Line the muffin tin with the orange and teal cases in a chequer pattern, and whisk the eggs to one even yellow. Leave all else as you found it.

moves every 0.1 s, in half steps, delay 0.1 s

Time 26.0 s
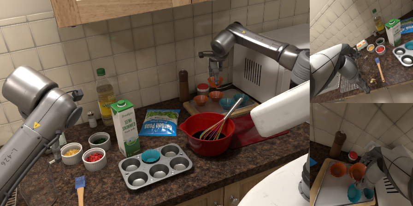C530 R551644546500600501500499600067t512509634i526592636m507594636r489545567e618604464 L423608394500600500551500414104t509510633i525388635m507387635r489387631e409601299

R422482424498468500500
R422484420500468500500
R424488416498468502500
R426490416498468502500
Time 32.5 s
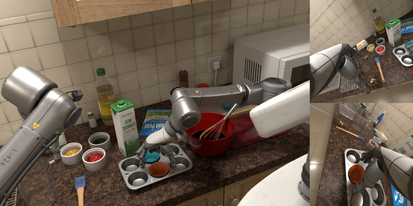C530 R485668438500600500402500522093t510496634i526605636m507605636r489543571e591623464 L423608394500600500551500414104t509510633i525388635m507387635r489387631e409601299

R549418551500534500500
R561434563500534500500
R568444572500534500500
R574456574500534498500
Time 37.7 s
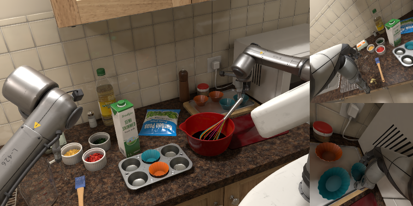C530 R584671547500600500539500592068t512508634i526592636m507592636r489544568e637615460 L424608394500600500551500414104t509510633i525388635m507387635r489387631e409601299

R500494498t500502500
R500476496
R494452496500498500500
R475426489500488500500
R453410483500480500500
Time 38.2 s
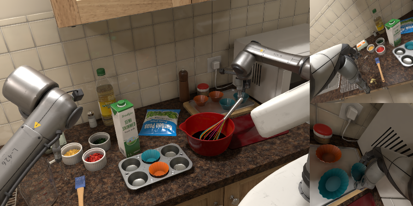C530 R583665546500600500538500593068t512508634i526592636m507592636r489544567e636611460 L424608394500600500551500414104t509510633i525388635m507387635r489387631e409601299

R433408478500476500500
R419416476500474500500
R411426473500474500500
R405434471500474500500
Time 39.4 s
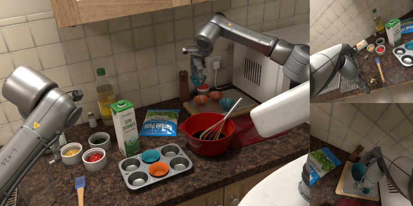C530 R529630526501600500486500599068t512508634i526592636m507592636r489544567e610599464 L423608394500600500551500414104t509510633i525388635m507387635r489387631e409601299

R422490416500474500500
R431496408500474500500
R441502401498474500500
R451508395498474502500
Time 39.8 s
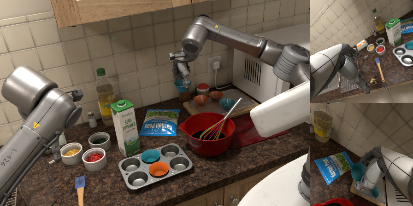C530 R512628510501600501468499595068t512508634i526592636m507592636r489544567e603598464 L423608394500600500551500414104t509510633i525388635m507387635r489387631e409601299

R464516390498474502500
R474522388498474500500
R484528389498474500500
R492532387498474500500e500528504
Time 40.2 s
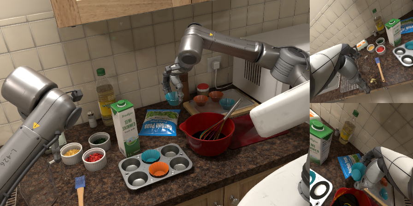C530 R503631487500600501451500587068t512508634i526592636m507592636r489544567e601599464 L423608394500600500551500414104t509510633i525388635m507387635r489387631e409601299

R498540390498474500500
R502548394498474500500
R505558398498474500500
R509566404498474500500
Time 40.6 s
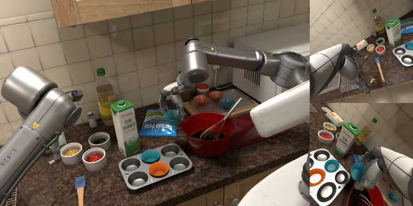C530 R501640465500600501435499576068t512508634i526592636m507592636r489544567e602604465 L423608394500600500551500414104t509510633i525388635m507387635r489387631e409601299

R510580418498474500500
R509588436498476500500
R508580460498480500500
R507558482498486500500
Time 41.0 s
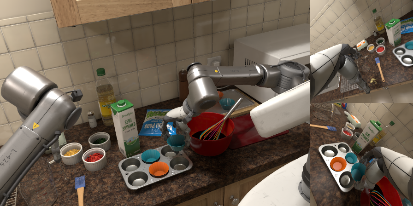C530 R503656447501600501423500563068t512508634i526592636m507592636r489544567e602613465 L423608394500600500551500414104t509510633i525388635m507387635r489387631e409601299

R504532494
hold
hold
hold
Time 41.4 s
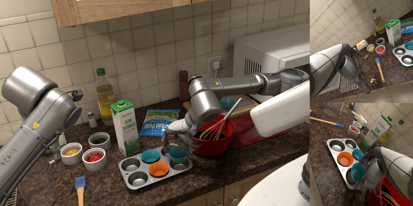C530 R503664445501600500419500558068t512508634i526592636m507592636r489544567e604618465 L423608394500600500551500414104t509510633i525388635m507387635r489387631e409601299

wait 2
R506500500
hold
R504498500
hold
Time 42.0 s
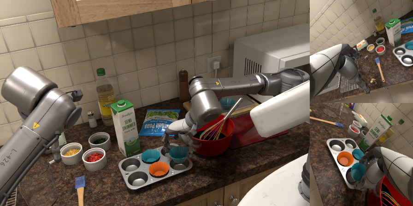C530 R503664445501600500419500559068t512508634i526592636m507592636r489544567e604618465 L423608394500600500551500414104t509510633i525388635m507387635r489387631e409601299

hold
R502516500500498502500
R502532500
R502540500
R502536500
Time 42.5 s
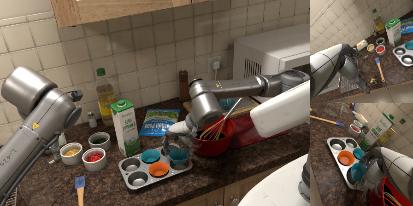C530 R503668446500600500418500558068t512508634i526592636m507592636r489544567e605621465 L423608394500600500551500414104t509510633i525388635m507387635r489387631e409601299

R502528498
R502518498
hold
hold
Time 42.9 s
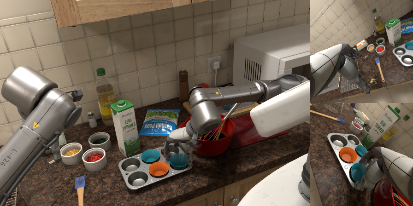C530 R503674446500600500418500558068t512508634i526592636m507592636r489544567e605624465 L423608394500600500551500414104t509510633i525388635m507387635r489387631e409601299

hold
Rt500501500m500499500
Rt500501500m500499500
Rt500499500i500501500m500501500
hold
Rt500498500i500502500m500502500
Ri500502500m500502500
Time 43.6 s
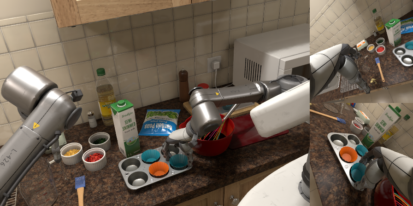C530 R503674446500600500418500558070t511507634i526592636m507593636r489544567e605624465 L423608394500600500551500414104t509510633i525388635m507387635r489387631e409601299

Rt499495500i500507500m500507500r500500502
Rt499491500i500510500m500510500r500499503
Rt499491500i500510500m500510500r500499503
Rr500499502
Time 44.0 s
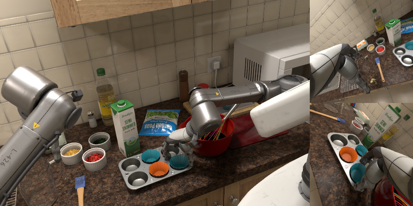C530 R503674446500600500418500558082t511501634i526599636m507600636r489544568e605624465 L423608394500600500551500414104t509510633i525388635m507387635r489387631e409601299

Rr500500502
hold
Rt500501500
hold
R502488500
R502466500
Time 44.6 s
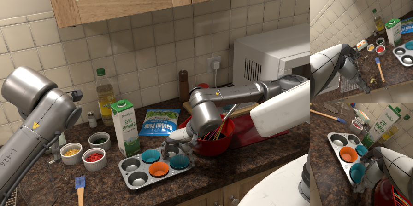C530 R503674446500600500418500558092t510497634i526605636m507606636r489544571e605623465 L423608394500600500551500414104t509510633i525388635m507387635r489387631e409601299

R503438510500508500500
R505416526500520500500
R505408548500530500500
R508416573500532500500
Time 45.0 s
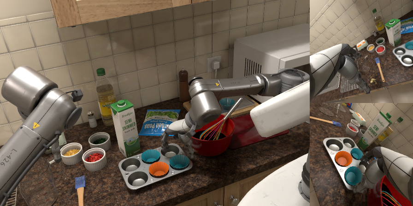C530 R503663448500600500422500563092t510497634i526605636m507606636r489544571e604617465 L423608394500600500551500414104t509510633i525388635m507387635r489387631e409601299

R511432591500532500500e506468498
R513444601500532500500e506478498 Le500502508
R516454605500532500500
R520462607502532500500
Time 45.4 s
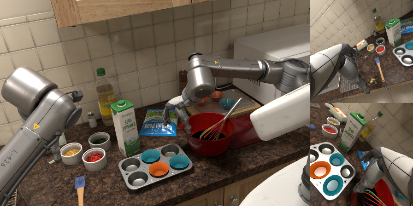C530 R505648466500600499439500579092t510497634i526605636m507606636r489544571e605609465 L423608394500600500551500414104t509510633i525388635m507387635r489387631e409602299

R524472607502532500500
R528476608502532500500
R534482610502534500500
R540486608502534500500
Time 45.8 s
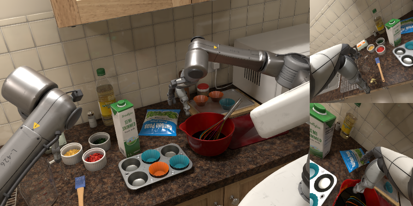C530 R509642488500600499459501591092t510497634i526605636m507606636r489544571e606605465 L423608394500600500551500414104t509510633i525388635m507387635r489387631e410601299

R546492607504532500500
R553496605504532500500
R557500601502532500500
R559502599502532500500
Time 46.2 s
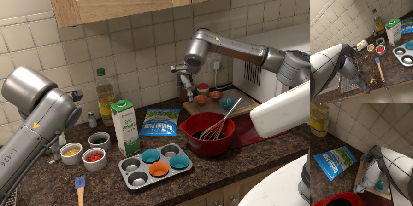C530 R518640511500600499481501598092t510497634i526605636m507606636r489544571e607603465 L423608394500600500551500414104t509510633i525388635m507387635r489387631e410601299

R565508598504532500500
R569514592504534500500
R573520588502534498500
R576526586502532498500
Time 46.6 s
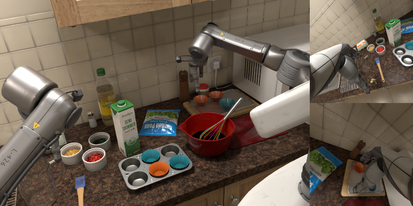C530 R532641533499600499508501600092t510497634i526605636m507606636r489544571e606603465 L423608394500600500551500414104t509510633i525388635m507387635r489387631e410601298

R576532582502532500500
R578540576502532500500
R575552568502532498500
R569566562504532498500
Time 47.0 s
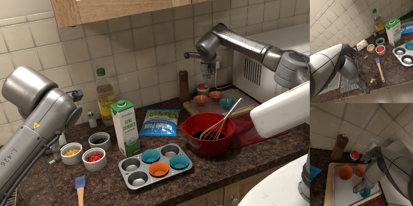C530 R546647549499600499528501596092t510497634i526605636m507606636r489544571e604605465 L423608394500600500551500414104t509510633i525388635m507387635r489387631e410601298

R552570545504528498500
R531564524502522498500
R514546509502514498500
R506520500
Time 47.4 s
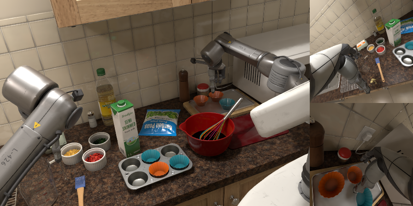C530 R556661559500600499546501589092t510497634i526605636m507606636r489544571e598610465 L423608394500600500551500414104t509510633i525388635m507387635r489387631e410601298

hold
R502498496
hold
hold
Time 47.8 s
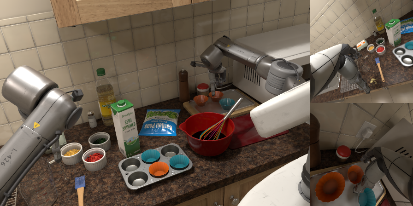C530 R557663559500600500549500587092t510497634i526605636m507606636r489544571e597611465 L423608394500600500551500414104t509510633i525388635m507387635r489387631e410601298

hold
R498498494
hold
hold
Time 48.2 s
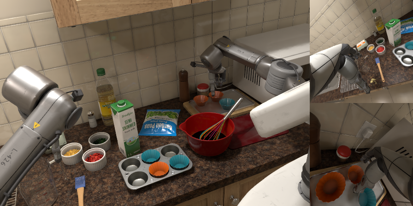C530 R557663559500600500549500587092t510497634i526605636m507606636r489544571e597611465 L423608394500600500551500414104t509510633i525388635m507387635r489387631e410601298

hold
R504512498t500502500i500498500m500498500
R504524498500500502500t501505500i500495500m500494500
R504530498t501508500i500492500m500491500
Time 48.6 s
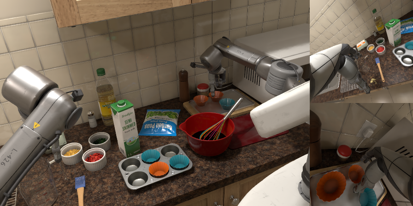C530 R557665559500600500549500587090t510498634i526604636m507605636r489544571e597611465 L423608394500600500551500414104t509510633i525388635m507387635r489387631e410601298

R502526498t502509500i500490500m500490500
R502518498t502509500i500491500m500491500
R502512498t500502500i499500500m500499500r500500499
Rt500498500i500501500m500499500r501500500
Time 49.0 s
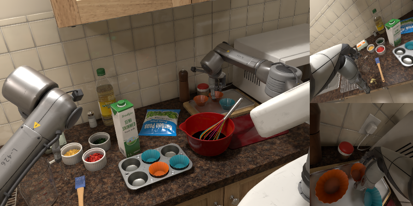C530 R557670559500600500549500587069t512508634i526593636m507594636r489544571e597614465 L423608394500600500551500414104t509510633i525388635m507387635r489387631e410601298

Ri500498500
R502498496t500502500i500500499
Rt500503500m500498500r499500498
Rt500501500i500500499m500497500r499500500
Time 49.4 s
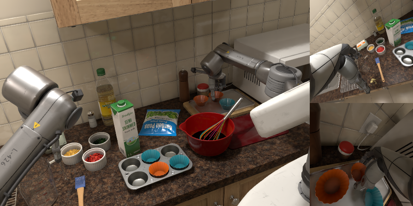C530 R557671559500600500549500587070t512508634i525594635m507593636r490544571e597615465 L423608394500600500551500414104t509510633i525388635m507387635r489387631e410601298

Rt500499499i500499500m500500499
Rt500502499i500497500m500499499r500500499
Rt500503500r500500498
Rt500504500i500497500m500497500r500500497
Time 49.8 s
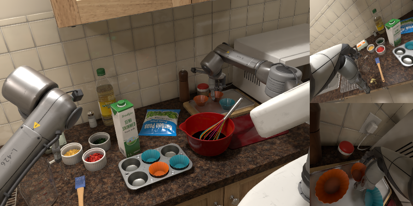C530 R557671559500600500549500587069t512508633i525592635m507593635r489544570e597615465 L423608394500600500551500414104t509510633i525388635m507387635r489387631e410601298

Rt500504500m500496500
Rt500504500r500501498
R504496496t500504500
Rt500504500
Rt500504500
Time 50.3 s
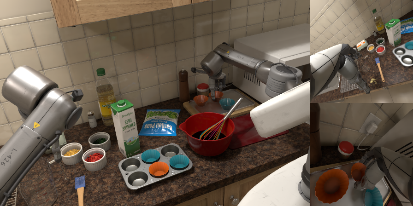C530 R557671559500600500549500587067t512508634i526591635m507592635r489544567e598615465 L423608394500600500551500414104t509510633i525388635m507387635r489387631e410601298

hold
hold
R502476496
R496454492500496500500
R471436478500484500500e502482500
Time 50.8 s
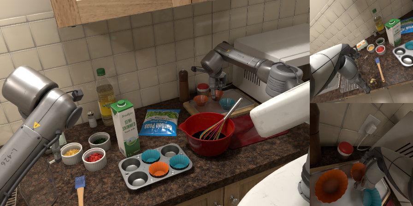C530 R557667559499600500548500588067t512508634i526591635m507592635r489545567e599613465 L423608394500600500551500414104t509510633i525388635m507387635r489387631e410601298

R442434465500474500500
R418446460500468500500
R402460459500464500500
R396472456500464500500
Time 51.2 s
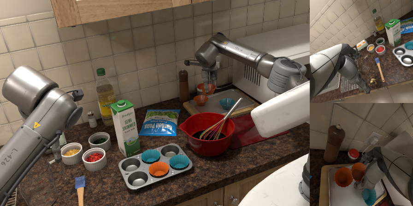C530 R544656552500600500531500595067t512508634i526591635m507592635r489545567e599610465 L424607394500600500551500414104t509510633i525388635m507387635r489387631e410601298

R396476452500464500500
R399482447498466500500
R403484443498466502500
R407488435500464502500
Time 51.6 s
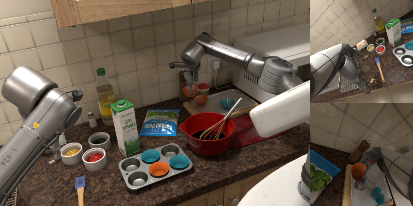C530 R522652543501600500506500600067t512508634i526591635m507592635r489545567e592608464 L423608394500600500551500414104t509510633i525388635m507387635r489387631e410601298

R412490427500464502500
R420492420500466500500e478512497
R429496412500466500500e484514499
R439500403498466502500e496514500
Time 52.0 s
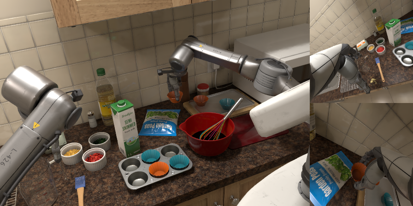C530 R503650527501600500481500598067t512508634i526591635m507592635r489545567e588609464 L423608394500600500551500414104t509510633i525388635m507387635r489387631e410600298

R449502397498464502500e506514500
R464504392498464500500e510516503
R474504388498464500500e514516503
R484510387498466500500e516520503
